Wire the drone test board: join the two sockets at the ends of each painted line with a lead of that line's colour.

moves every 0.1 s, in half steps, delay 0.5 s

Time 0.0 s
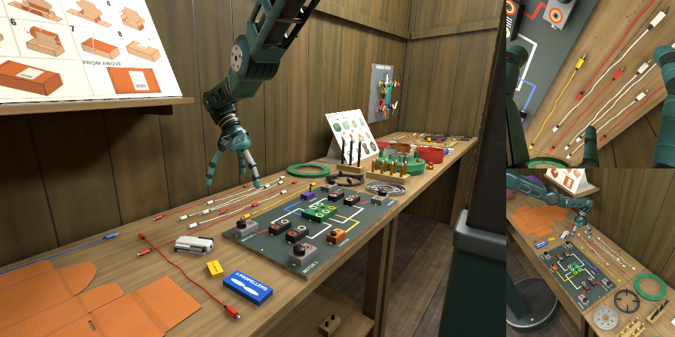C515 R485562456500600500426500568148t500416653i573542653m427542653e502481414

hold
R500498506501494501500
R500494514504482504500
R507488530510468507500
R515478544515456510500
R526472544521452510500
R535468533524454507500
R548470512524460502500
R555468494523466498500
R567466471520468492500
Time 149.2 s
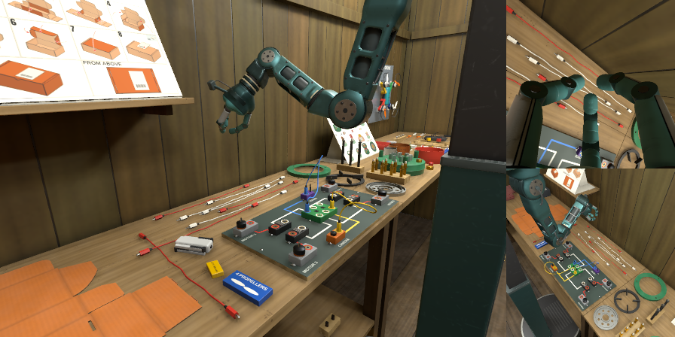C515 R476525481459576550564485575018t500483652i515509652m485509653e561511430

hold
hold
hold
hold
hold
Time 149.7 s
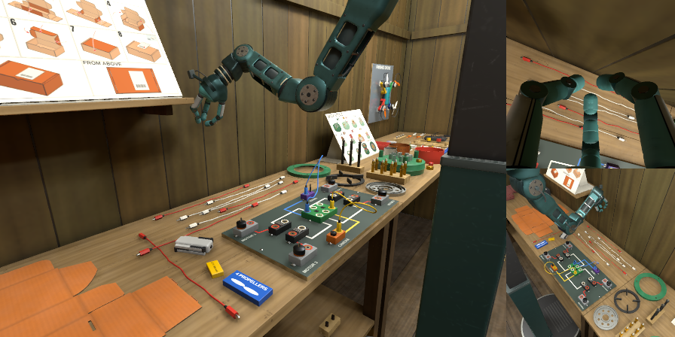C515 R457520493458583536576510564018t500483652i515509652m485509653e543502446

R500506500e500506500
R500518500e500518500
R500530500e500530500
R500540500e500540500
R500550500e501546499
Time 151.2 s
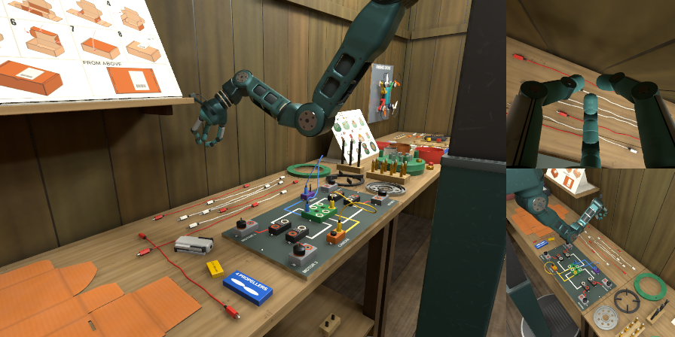C515 R457539493458583536576511564018t500483652i515509652m485509653e542518446

R500544500e500544500
R500542500e500544500
R500544500e500544500
R500542500e500544500
R500534500e499542501
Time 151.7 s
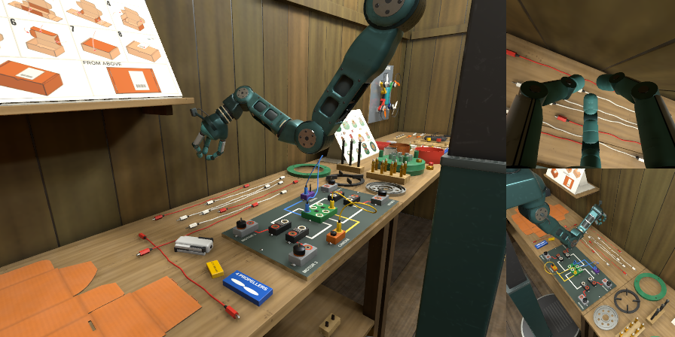C515 R457551493458583536576511564018t500483652i515509652m485509653e542530446

R500522500e497534503
R500510500
hold
hold
R498504473491496498500
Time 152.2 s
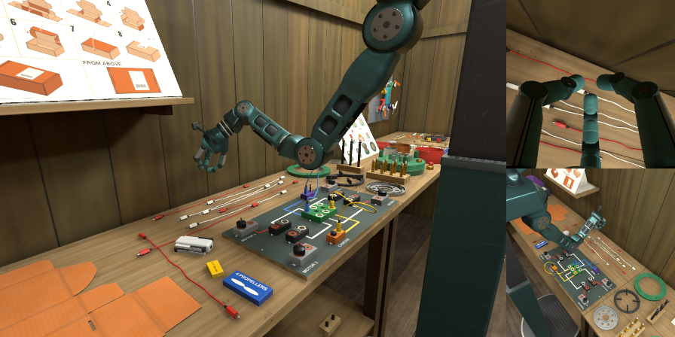C515 R457562493458583536576511564018t500483652i515509652m485509653e542541446

R492508444486494495500
R482514410480492492500
R473520388476492491500
R468524375474490490500
R468526372474490490500
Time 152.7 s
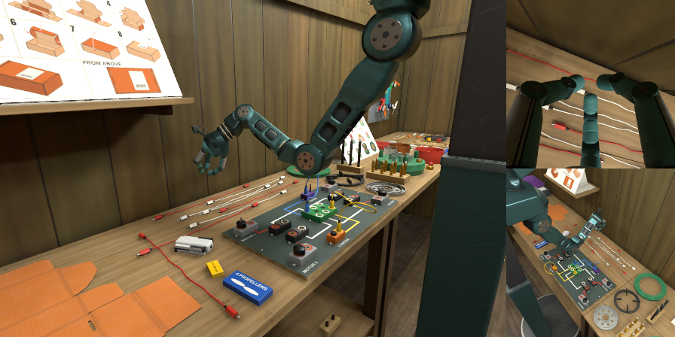C515 R457564493458583536576511564018t500483652i515509652m485509653e542546447

R467526374476492491500
R465526375476492491500
R463526376476490491500
R461528377476490491500
R457532379476490491500
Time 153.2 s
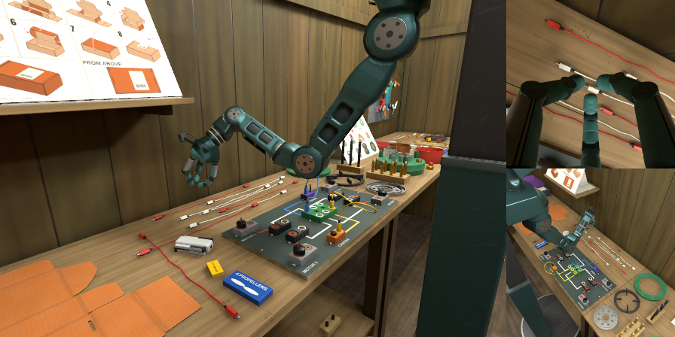C515 R451569467463591516572518567018t500483652i515509652m485509653e539546441

R454534387473490491500
R459528424477492492500
R469520463481494494500
R483510489
hold
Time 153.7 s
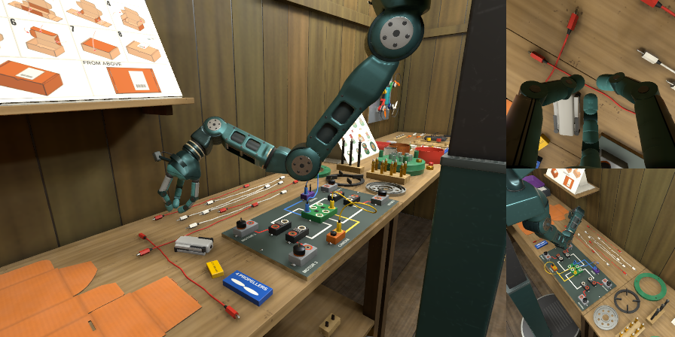C515 R442576434471595493569526567018t500483652i515509652m485509653e533545433

hold
R501500501
R499506499
R481534485500502500500
R468558470500504500500
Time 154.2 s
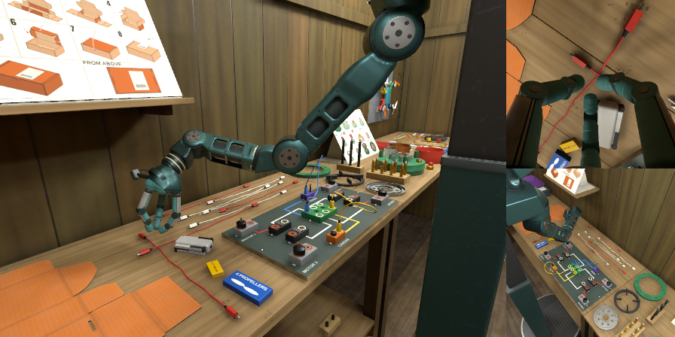C515 R434582419477595477567532567018t500483652i515509652m485509653e524539430

R473556473500504500500
R487538488
R497522497
R499512499
R496508496
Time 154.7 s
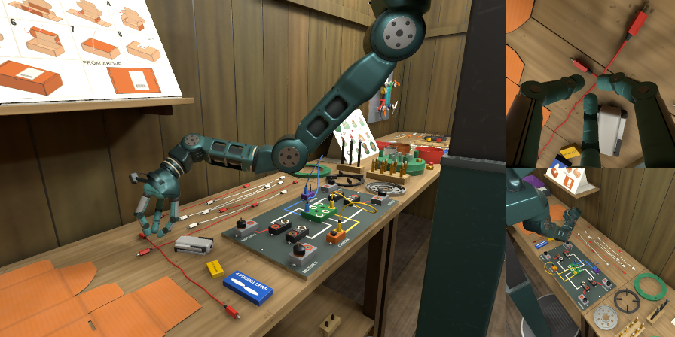C515 R432586417477595477568532566018t500483652i515509652m485509653e523538430

R493508493
R491510489
R491510489t500501501i498499500m503499500
R494508492t500499501i496498500m504497500
R497508494i496498500m504498500
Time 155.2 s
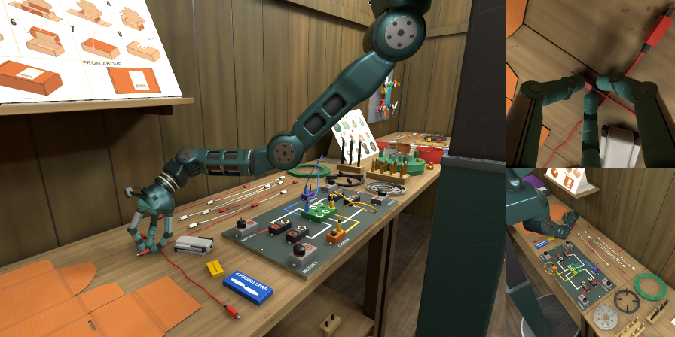C515 R429593415476594478569533565018t500483652i515509652m485509653e520535428

R497508494i496497500m499500500
Rt500505498i493496496m508496496
Rt500507497i492495495m509495495
R500504497t500508497i492495495m510494495
R500498497i491494495m510494495
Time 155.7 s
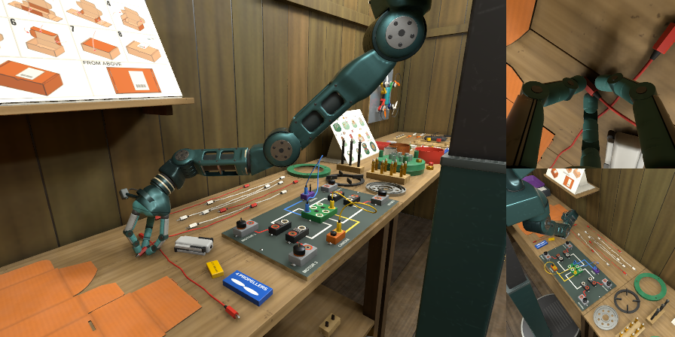C515 R427593413476594478569533565014t500485652i513507653m487507653e517533428

R501490499t500508497i490494494m511493494
R501478499t500509496i489493493m512492493
R500464500i488493493m513492493
R500454500t500508496i487492492m514491492
R501454501t500509495i486492491m515491491
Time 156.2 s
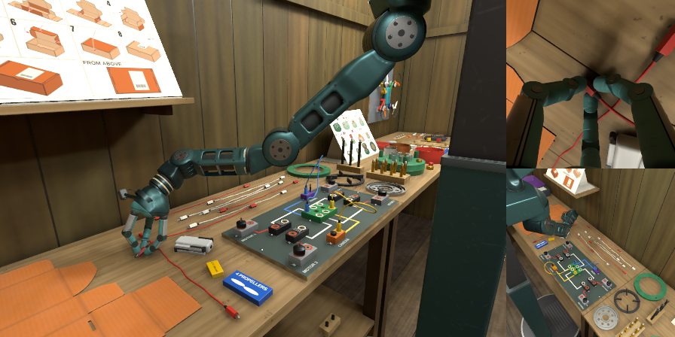C515 R426593412476594478569533565011t500486651i511507652m488507652e517533427

R501472501t500510495i485491491m516490490
Rt500510494i484491490m517490489
R500500500t500511494i483490489m518489488
Ri482490489m519489488
Rt500512494i481489488m520488487
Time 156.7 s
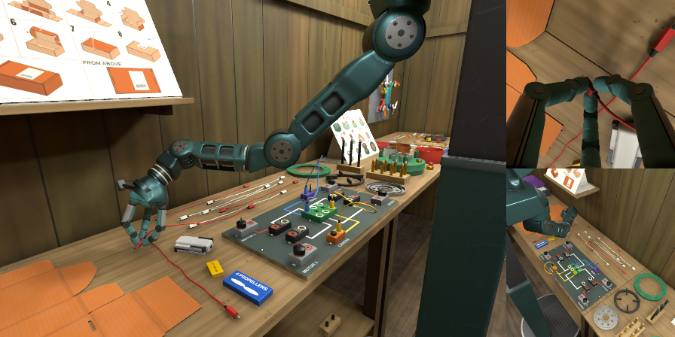C515 R427585412476595478569533565009t500488651i511506652m489506652e518534427

R501498499t500513493i480489487m521488486
R519494479i479488485m521487485
R543490453t500514492i478488485m522487484
R564498434t500515491i477487484m523486483
R571506429
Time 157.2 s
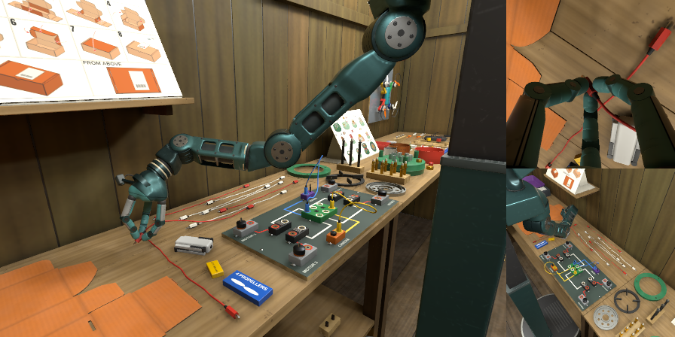C515 R427583412476595478569533565008t500489650i510506651m489506652e518534427

R552508450t500516491i476486483m525485482
R522504479t500517490i475486481m526485481
Ri474485481m527484480
Rt500518489i473485480m527484479
Ri472485479m528484478
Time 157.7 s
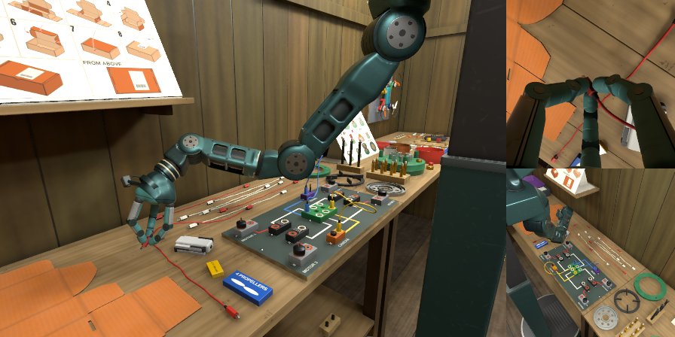C515 R436582402476595478569533565007t500489650i510506651m489506651e525541423

Rt500519488i472484478m529483477
R501496499t500520487i471484476m530483476
R500488500t500521487i470483476m531482475e500490500
R500474500t500521486i469483474m531482473e500474500
R500460500e500460500
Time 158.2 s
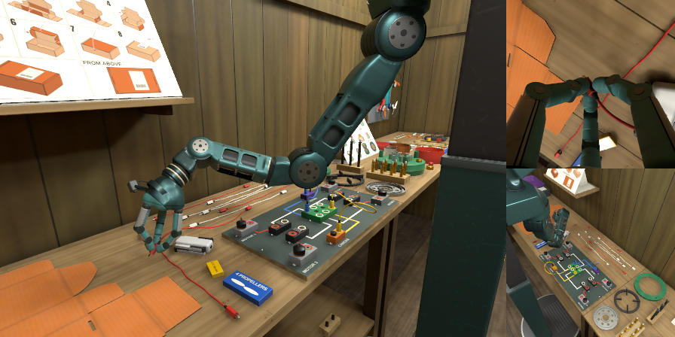C515 R441583398476595478569533565006t500489650i510506651m490506651e532545420

R500448500t500522485i468482472m533481471e500456500
R500446500t500523485i467482472e500456500
R500450500t500523484i466482470m534481469e500456500
R500458500t500524483i466481469m535480468e500456500
R500460500i465481468e500456500
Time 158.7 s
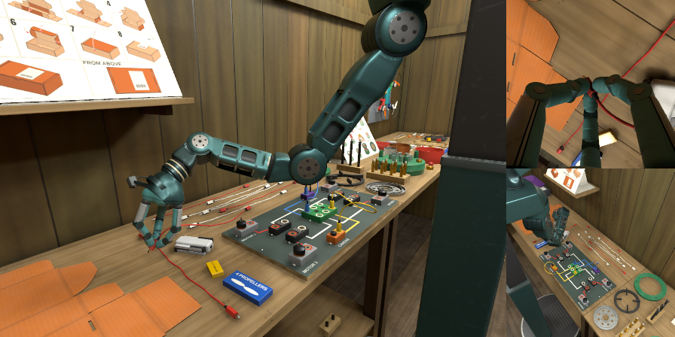C515 R441579398476595478569533565006t500490650i510506651m490506651e531543420

R500458500t500525483i464481467m536480466e500458500
R500458500t500525482i464480466m537479465e503458500
R500458500e503458500
R500458500i464481466m537479465e503458500
R500462500i464481466m537480465e503460500
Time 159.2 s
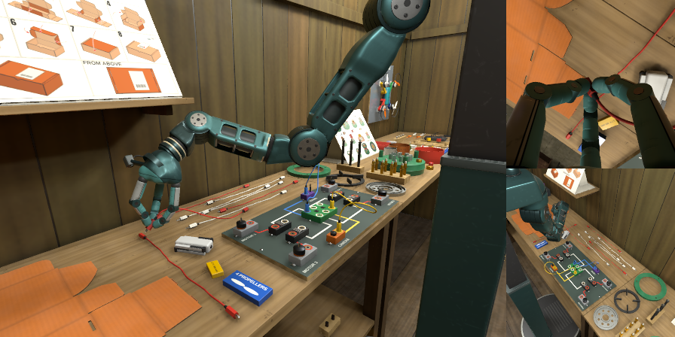C515 R440566398476595478569533565006t500490650i510506651m490506651e531531420

R500472500i464481466e503460500
R500486500i464481466m537480465e503474500
Ri464481466m537480465
Ri464481466m537480465
R500498500i464481466m537480465
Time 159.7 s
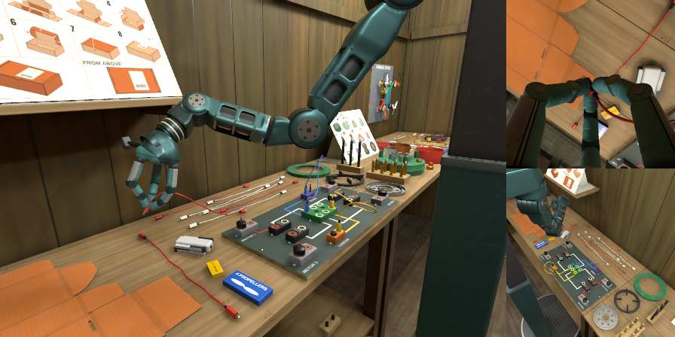C515 R440556398476595478569533565005t500490649i510506651m490506651e531521420

Ri463481466m537480465
Ri463481466m537480465
R508498500501500499500t500525483i463481466m537480465
R525498496505502494500i463481466m537480465
R548500495511500488500i463481466m537480465
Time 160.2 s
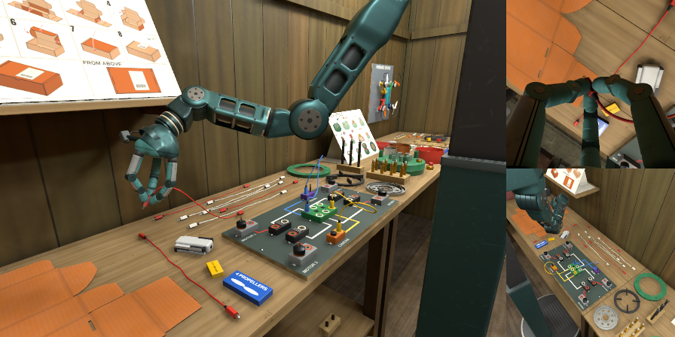C515 R441553398476595478569533565005t500490649i510506651m490506651e531515420

R575500504516500482500i463481466m537480465
R591502516520500478500i463481466m537480465
R596502529520500478500i463481466m537480465
R593504537520498478500i463481466m537480465
R592506542518500478500i463482466m537480465
